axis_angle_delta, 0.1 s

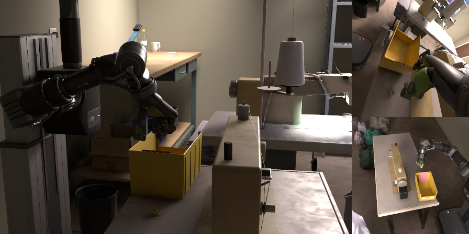R 419 -342 931, -5 -17 -98, 41 89 -18, 28, tips 18 20 99, 19 80 97, 6 50 70, -12 47 64, -26 44 58. Camera 705 -1298 1218, -22 95 -22, 97 23 0

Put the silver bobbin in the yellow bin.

position: 0.9 -4.7 -2.0; rotation: 0.21 -0.17 -0.96 9.4; gripper: 2.0; thumb: 0.0 0.4 0.1; index: 0.1 -0.6 -0.1; middle: 0.0 0.0 -0.1; ring: 0.0 0.0 -0.1
